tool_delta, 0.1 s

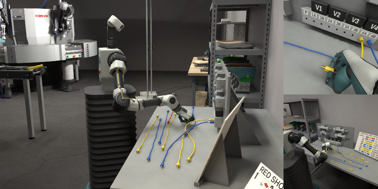R 294 643 1917, 8 93 37, 98 0 -22, 1, tips 18 34 106, 20 57 107, 7 44 63, -10 41 56, -22 41 51. Base. Camera 651, 0 22 97, 100 1 0

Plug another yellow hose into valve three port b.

R504503482491497511499t501508496i501492496m500501498r500500499l500501499 B500500500
